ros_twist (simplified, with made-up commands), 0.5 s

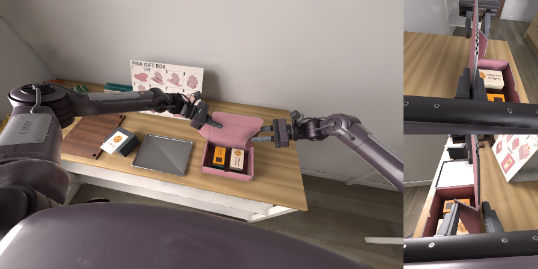R 518 -131 1046, -1 91 -41, 100 1 0, 36. L 530 21 1060, 0 -91 -41, -100 0 1, 3. Base. Head 12 55. Camera 127 15 1555, 56 12 -82, 21 -98 0

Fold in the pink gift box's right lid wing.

right_twist: {linear: {x: 0.011, y: 0.039, z: -0.001}, angular: {x: 0.00, y: 0.00, z: 0.00}}
right_gripper: {position: 0.011}
left_twist: {linear: {x: 0.000, y: 0.001, z: 0.000}, angular: {x: 0.00, y: 0.00, z: 0.00}}
left_gripper: {position: 0.000}
cmd_vel: {linear: {x: 0.000, y: 0.000}, angular: {z: 0.000}}
head: {pan: 0.00, tilt: 0.00}
